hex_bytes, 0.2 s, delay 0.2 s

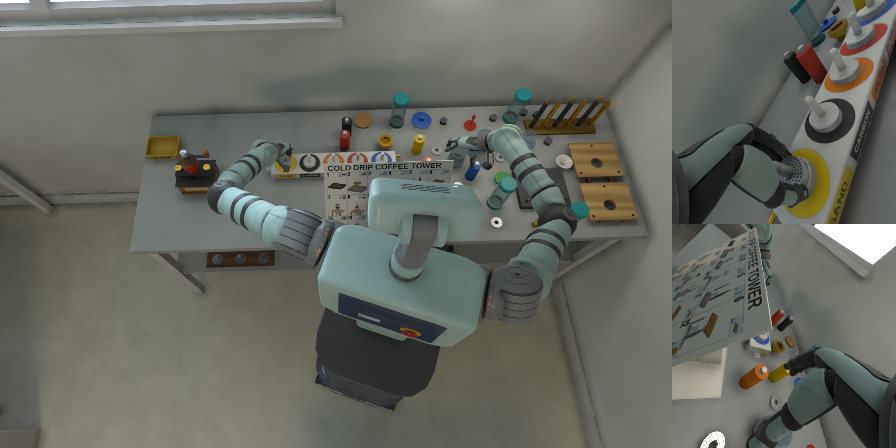R 399 1216 767, 0 100 0, -77 0 64, 81, tips 13 -10 103, 18 89 104, 3 90 105. L -197 1359 848, 0 100 0, -37 0 -93, 33, tips 13 -13 105, 17 -59 105, 4 -60 105. Base. Camera 1419, -1 92 40, 100 1 0

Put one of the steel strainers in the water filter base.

8008048008008008000008008008008008008008008008007FA8017FA80080080089980382D8018047D18028007DD7F8800800800
